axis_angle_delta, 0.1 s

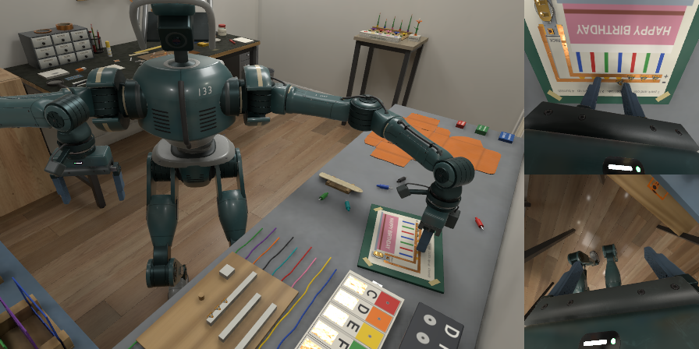R 363 -204 132, 0 0 -100, 0 -100 0, 110. L 491 584 24, 0 0 -100, -73 68 0, 38. Base. Camera 1031 80 635, -81 13 -57, 14 99 3

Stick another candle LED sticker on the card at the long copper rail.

right position: 0.0 0.0 0.0
left position: 0.0 0.0 -0.6
